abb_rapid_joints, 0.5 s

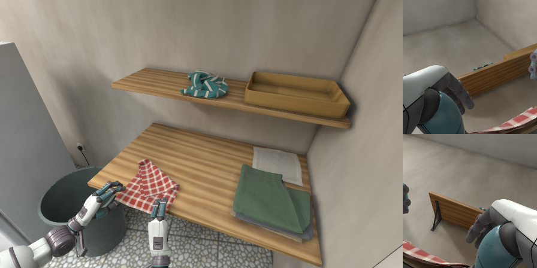R joints 9 17 -17 97 10 31 3, 630 -104 810, 91 34 -25, 23 8 97, 47, tips 22 23 153, 30 91 155, 6 91 155. L joints 10 18 -19 96 10 32 4, 632 100 810, 90 -36 -24, -22 9 -97, 48, tips 22 -23 153, 30 -91 155, 6 -91 155. Torso joints 502. Base. Camera 246 -393 1504, 78 26 -57, 33 -94 2
T_ROB_R: MoveAbsJ [9.2,16.7,-17.2,97.1,9.9,31.1,3.2], vmax, fine, tool0;
T_ROB_R: g_MoveTo 47.2;
T_ROB_R: Set_thumb [21.6,23.4,153.4];
T_ROB_R: Set_index [30.0,91.0,154.8];
T_ROB_R: Set_middle [5.8,91.0,154.5];
T_ROB_L: MoveAbsJ [10.3,18.2,-18.7,96.5,10.2,31.9,3.7], vmax, fine, tool0;
T_ROB_L: g_MoveTo 48.1;
T_ROB_L: Set_thumb [21.6,-22.6,153.4];
T_ROB_L: Set_index [29.9,-91.1,154.8];
T_ROB_L: Set_middle [5.6,-91.2,154.5];
Set_torso [501.8];
Set_base [0.0,0.0,0.0];

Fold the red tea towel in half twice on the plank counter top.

T_ROB_R: MoveAbsJ [9.2,16.7,-17.4,96.3,9.9,31.9,3.2], vmax, fine, tool0;
T_ROB_R: g_MoveTo 31.0;
T_ROB_R: Set_thumb [21.7,31.9,153.4];
T_ROB_R: Set_index [29.9,81.8,154.8];
T_ROB_R: Set_middle [5.8,82.7,154.5];
T_ROB_L: MoveAbsJ [10.4,18.1,-18.8,95.5,10.1,32.8,3.8], vmax, fine, tool0;
T_ROB_L: g_MoveTo 31.6;
T_ROB_L: Set_thumb [21.7,-31.1,153.4];
T_ROB_L: Set_index [29.9,-81.7,154.8];
T_ROB_L: Set_middle [5.7,-82.4,154.5];
Set_base [-0.1,0.0,0.0];
